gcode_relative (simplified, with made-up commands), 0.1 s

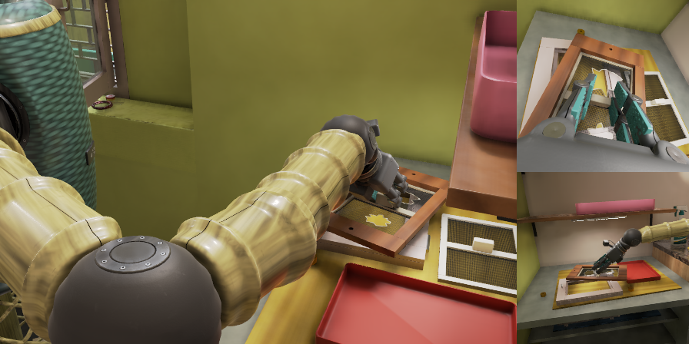R 757 -93 111, 52 55 -66, 73 -68 1, 33. Camera 456 -902 564, 7 89 -45, 100 -7 0

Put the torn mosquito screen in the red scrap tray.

G91 G1 X-0.8 Y-14.5 Z0.1 A0.0 B0.0 C-4.1 S23.3
